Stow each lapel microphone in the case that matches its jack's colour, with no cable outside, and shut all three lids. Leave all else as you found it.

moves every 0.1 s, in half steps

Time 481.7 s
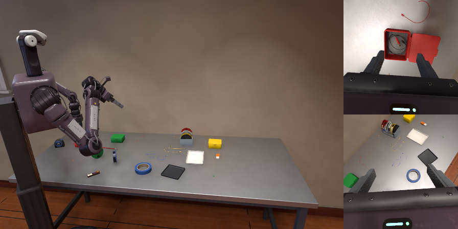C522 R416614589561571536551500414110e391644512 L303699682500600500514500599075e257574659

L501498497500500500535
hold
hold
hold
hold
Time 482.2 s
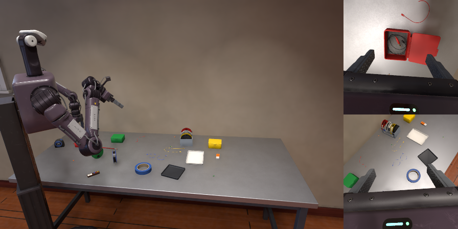C522 R416614589561571536551500414110e391644512 L303699682500600500514500599110e257574659

hold
hold
hold
hold
L508506518498500501500
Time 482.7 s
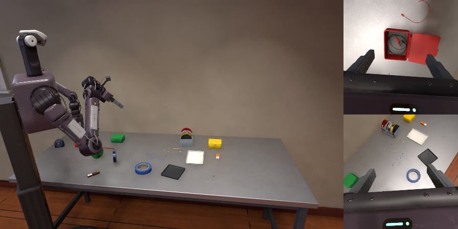C522 R416614589561571536551500414110e391644512 L303699682500600500514500599110e257574659

L517514543494500501500
L526522563489500500500
L529530570490502502500
L522544549492502501500
L510554522492500501500
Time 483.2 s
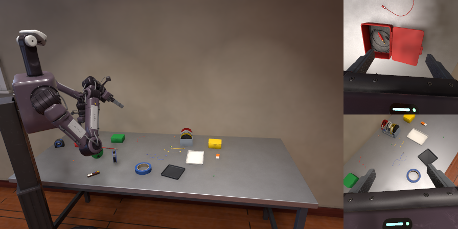C522 R416614590561571536551500414110e391644512 L309707697499600492515508598110e268589664

L500556500
L498554490
L495550485
L495542485
L496520486
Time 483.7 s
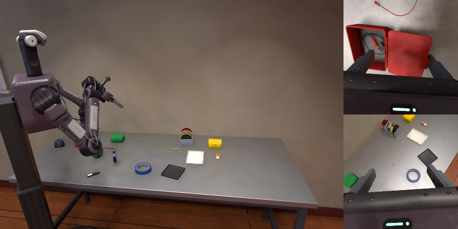C522 R416614589561571536551500414110e391644512 L309722696498599489515511598110e274598665

L499498487
L498482490
L498474490
L497468488
L499466487
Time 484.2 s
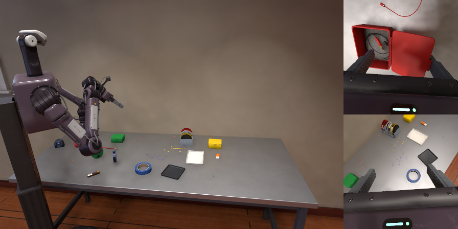C522 R416614589561571536551500414110e391644512 L309718693498599490515510598110e271595665

L498466486
L498464481
L497462477502500499500
L496464476504500498500
L494466472506500499500
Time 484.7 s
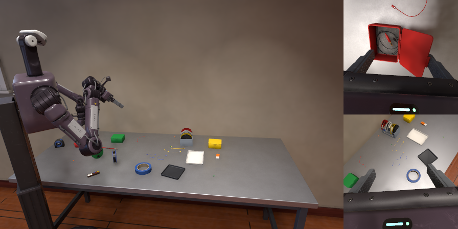C522 R416614590561571536551500414110e391644512 L308709689499600491515509599110e265586664

L495468469508500499500
L494472467508500499500
L493478464508500499500
L494486461506500499500
L492490458504500500500
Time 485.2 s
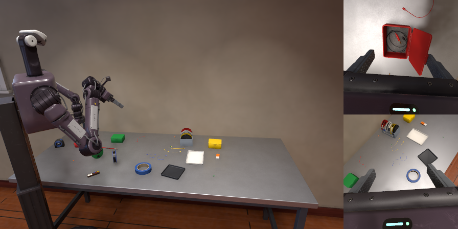C522 R416614589561571536551500414110e391644512 L307702680500600499515501599110e260578661

L491494449
L492500442502500499500
L491508445
L492514453
L493522459
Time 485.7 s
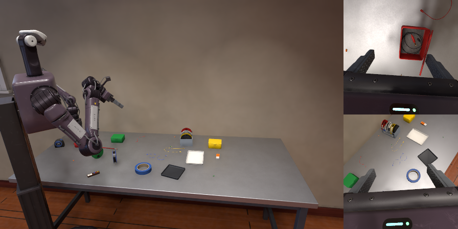C522 R416614589561571536551500414110e391644512 L305703667500600500515500599110e258575660

L495528463
L495536469
L496542476
L497544484
L498542490
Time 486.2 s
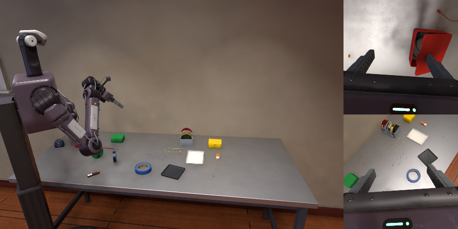C522 R416614590561571536551500414110e391644512 L304714660500600500515500599110e261582662

L498532495
L499520498
L499510498
L498498496
L498468496
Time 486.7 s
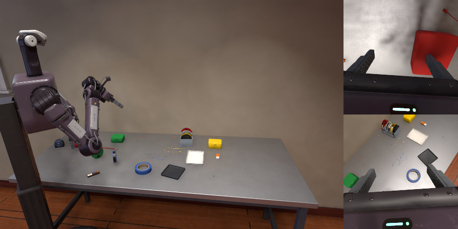C522 R416614589561571536551500414110e391644512 L304719659500600500515500599110e263586662

L499436498498500501500
L501410497
L501396497e463432475
L498392496502500499500
L498400496
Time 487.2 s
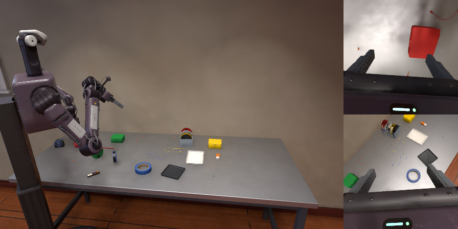C522 R416614589561571536551500414110e391644512 L304696659500600500515500599110e254569657

L498438496
hold
hold
hold
hold
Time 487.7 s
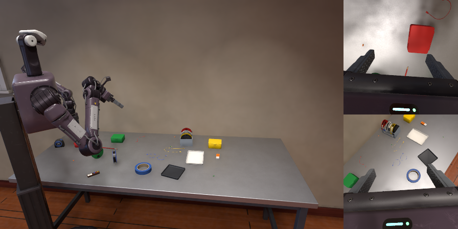C522 R416614590561571536551500414110e391644512 L304688659500600500515500599110e252564654

hold
L498496495
hold
hold
hold
